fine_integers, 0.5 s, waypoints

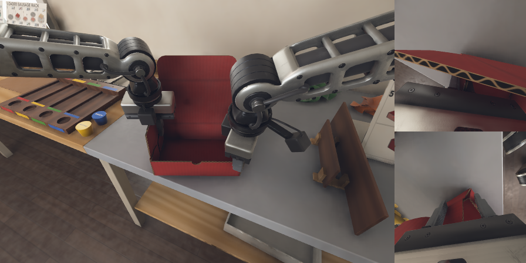R 406 -93 73, 27 -13 -95, -87 39 -30, 65. L 486 123 66, 21 -1 -98, 1 -100 1, 5. Base. Head 2 41. Camera 124 3 380, 76 3 -65, 4 -100 0
40559,-9329,7299,-16073,24831,-3899,6452,48604,12311,6554,31150,245,3245,471,0,0,0,363,7147

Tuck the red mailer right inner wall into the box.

40638,-7766,7619,-18056,21195,-5238,5779,48521,12321,6157,31202,57,3260,2,2,0,0,356,7147
